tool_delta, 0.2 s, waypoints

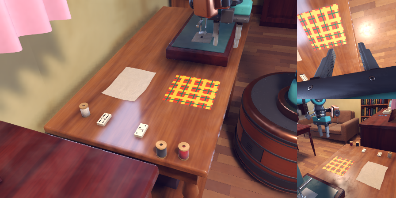R 208 377 742, 1 100 0, 93 0 -38, 48. Camera 587, -4 61 79, 100 6 0

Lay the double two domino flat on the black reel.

R449460524500500500500
